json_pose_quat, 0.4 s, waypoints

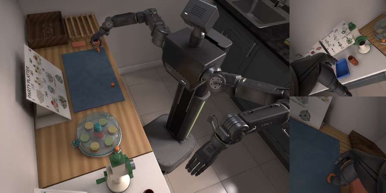R 244 -684 65, 11 13 -99, 80 -60 0, 32, tips 13 17 104, 20 62 105, 5 61 106, -8 34 55, -18 32 50. L 416 400 312, 0 0 -100, -100 0 0, 81, tips 13 10 103, 18 -89 104, 3 -90 105, -11 -90 102, -24 -88 86. Base. Camera 805 475 1062, -43 -45 -78, -78 62 8
{"right": {"position": [0.244, -0.684, 0.065], "rotation": [0.037, -0.892, -0.445, -0.078], "gripper": 0.032, "thumb": [0.013, 0.017, 0.104], "index": [0.020, 0.062, 0.105], "middle": [0.005, 0.061, 0.106], "ring": [-0.008, 0.034, 0.055], "little": [-0.018, 0.032, 0.050]}, "left": {"position": [0.416, 0.400, 0.312], "rotation": [0.001, 0.707, -0.707, 0.000], "gripper": 0.081, "thumb": [0.013, 0.010, 0.103], "index": [0.018, -0.089, 0.104], "middle": [0.003, -0.090, 0.105], "ring": [-0.011, -0.090, 0.102], "little": [-0.024, -0.088, 0.086]}, "base": [0.000, 0.000, 0.000]}

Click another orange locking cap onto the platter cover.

{"right": {"position": [0.235, -0.691, 0.063], "rotation": [0.038, -0.894, -0.439, -0.079], "gripper": 0.031}, "left": {"position": [0.417, 0.400, 0.312]}}
